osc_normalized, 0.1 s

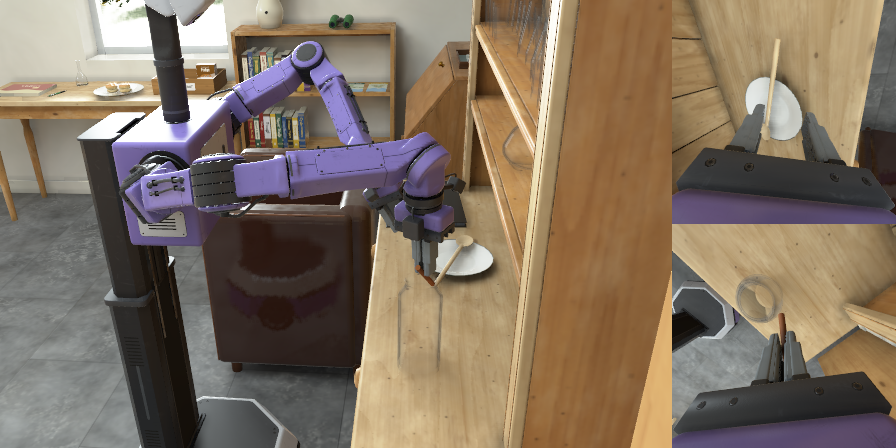R 616 -349 275, 5 5 -100, 85 -53 2, 9. L 573 73 154, 52 -4 -86, -81 30 -50, 51. Camera 588 -1362 863, -12 89 -44, 99 11 -3

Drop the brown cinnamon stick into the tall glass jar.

[-0.019, 0.073, 0.001, -0.044, 0.028, 0.013, 1.00, 0.000, 0.000, 0.000, 0.000, 0.000, 0.000, -0.08]
